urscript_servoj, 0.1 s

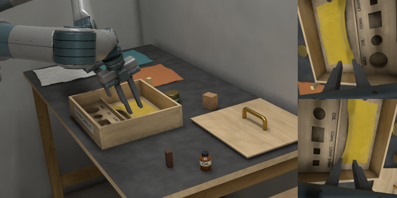R joints 104 70 -116 133 -112 70 -22, 498 -357 87, 29 0 -96, 96 -1 29, 30. L joints 105 -10 -112 102 83 -69 23, 498 -170 89, 29 0 -96, -96 0 -29, 30. Torso joints 724. Base. Camera -75 -1775 741, 38 85 -38, 90 -44 -9
servoj([1.8074, 1.2211, -2.0305, 2.3291, -1.9573, 1.2202, -0.3810]) # right
rq_move(195) # right
servoj([1.8254, -0.1768, -1.9528, 1.7767, 1.4462, -1.2099, 0.4102]) # left
rq_move(195) # left
set_torso([0.724])
set_base([0.000, 0.000, 0.0000])

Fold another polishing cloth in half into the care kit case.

servoj([1.8779, 1.1763, -2.0029, 2.2585, -1.7560, 1.2865, -0.4636]) # right
rq_move(181) # right
servoj([1.8343, -0.1316, -1.8875, 1.7177, 1.5880, -1.2385, 0.2609]) # left
rq_move(181) # left
set_torso([0.723])
set_base([0.000, 0.000, 0.0003])
